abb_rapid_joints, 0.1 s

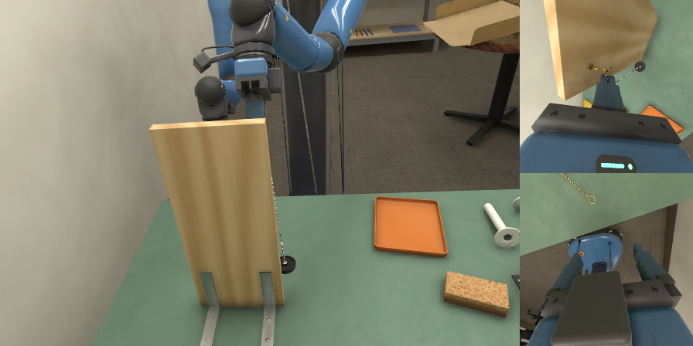R joints -7 1 114 0 -115 7, 426 -175 111, 0 0 -100, 0 -100 0, 94. L joints -20 52 74 -15 -94 112, 758 27 376, 57 7 -82, -81 -10 -57, 2. Torso joints 731. Camera 1295 181 671, -80 -23 -55, -21 97 -10
T_ROB_R: MoveAbsJ [-6.6,1.3,113.8,0.0,-115.0,6.6], vmax, fine, tool0;
T_ROB_R: g_MoveTo 94.0;
T_ROB_L: MoveAbsJ [-20.3,52.3,73.8,-15.3,-94.1,112.0], vmax, fine, tool0;
T_ROB_L: g_MoveTo 1.8;
Set_torso [731.4];

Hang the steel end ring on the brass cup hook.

T_ROB_L: MoveAbsJ [-20.3,52.4,73.4,-15.3,-93.7,112.1], vmax, fine, tool0;
T_ROB_L: g_MoveTo 0.0;
